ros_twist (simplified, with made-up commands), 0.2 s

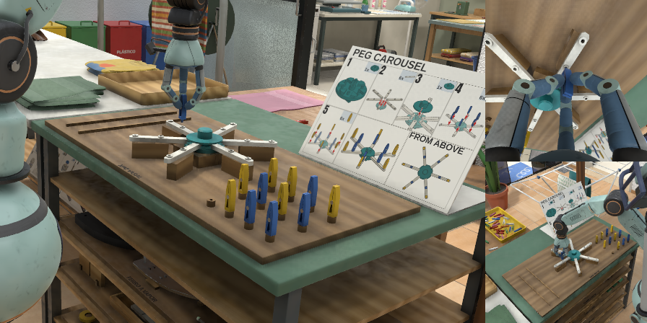R 496 235 961, 2 1 -100, 100 -6 2, 11, tips 0 -11 145, 13 7 147, -12 7 146. Base. Camera -295 -907 1302, 62 71 -32, 77 -63 8

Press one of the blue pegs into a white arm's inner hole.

twist: {linear: {x: -0.001, y: -0.003, z: -0.028}, angular: {x: 0.01, y: 0.03, z: 0.00}}
gripper: {position: 0.000}
thumb: {thumb_x: 0.000, thumb_y: 0.000, thumb_z: 0.000}
index: {index_x: 0.000, index_y: 0.000, index_z: 0.000}
middle: {middle_x: 0.000, middle_y: 0.000, middle_z: 0.000}
cmd_vel: {linear: {x: 0.000, y: 0.000}, angular: {z: 0.00}}
